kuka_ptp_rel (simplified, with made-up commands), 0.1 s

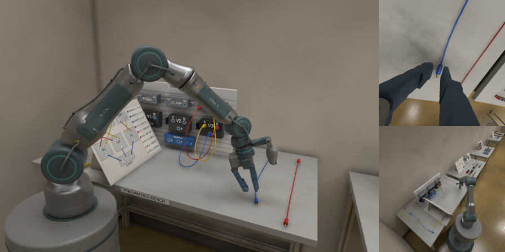R joints 51 35 96 -13 32 121, 418 -527 56, 10 -31 -95, 29 -90 32, 20. Torso joints 75. Base. Camera -523 -722 593, 85 43 -31, 46 -89 3

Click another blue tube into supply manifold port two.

PTP_REL {A1 0.11, A2 0.67, A3 -0.23, A4 -0.10, A5 -0.44, A6 0.03}
